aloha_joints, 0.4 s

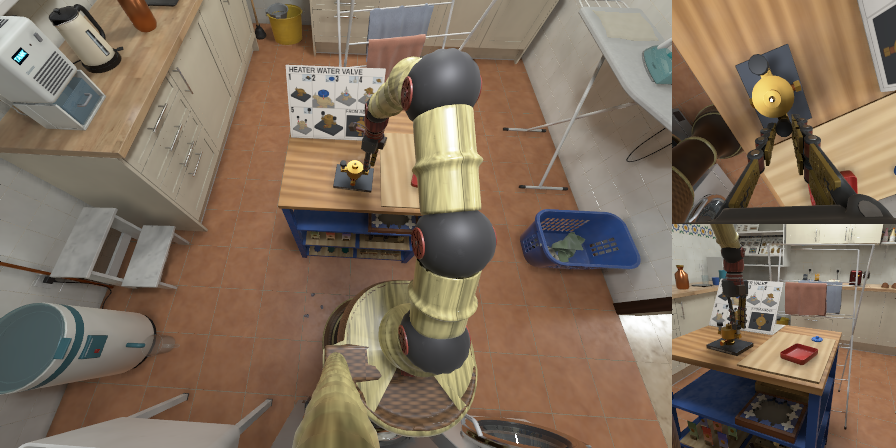R joints -5 37 18 85 0 39 122, 677 59 120, 1 0 -100, 89 -45 1, 25. Torso joints 308. Camera 41 192 956, 40 0 -91, 0 -100 0
[-0.091, 0.648, 0.314, 1.479, -0.003, 0.687, 2.128, 0.19, 0.308]

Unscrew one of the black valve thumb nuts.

[-0.091, 0.646, 0.316, 1.480, -0.003, 0.687, 1.950, 0.11, 0.308]
